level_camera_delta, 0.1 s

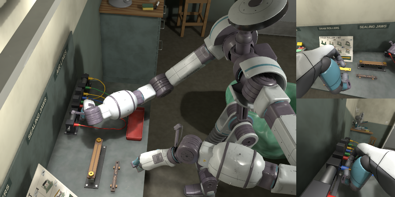R -308 1406 1346, -39 89 23, 11 -21 97, 0, tips 24 45 132, 27 72 135, 9 56 79. L 53 1128 810, -16 90 40, 93 1 36, 11, tips 24 -36 133, 26 -80 135, 9 -55 93. Base. Camera 1464, 4 68 73, 100 -5 0

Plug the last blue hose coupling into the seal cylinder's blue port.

R493501499500500500500t505527483i506475482m500500500 L499501500500500500501t500501500i500500500m500500500 B500500500
